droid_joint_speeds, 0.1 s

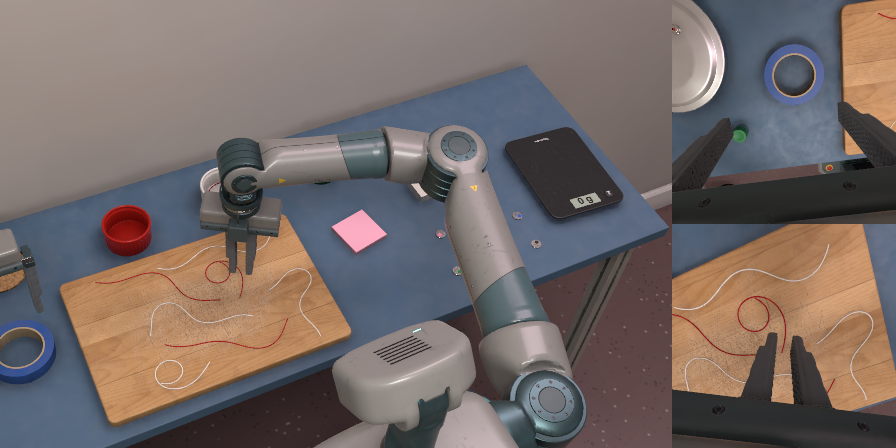R joints 99 17 -91 92 -82 91 -74, 609 -13 74, 1 0 -100, -51 -86 0, 17. L joints 93 55 -67 93 93 -115 40, 600 404 170, 0 0 -100, 0 -100 0, 128. Torso joints 605. Camera -355 383 1463, 55 -33 -77, -44 -89 7

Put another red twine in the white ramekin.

[0.00, -0.03, -0.02, -0.01, 0.00, 0.02, 0.00, 0.87, 0.00, 0.00, 0.00, 0.00, 0.00, 0.00, 0.00, 0.00, 0.000]
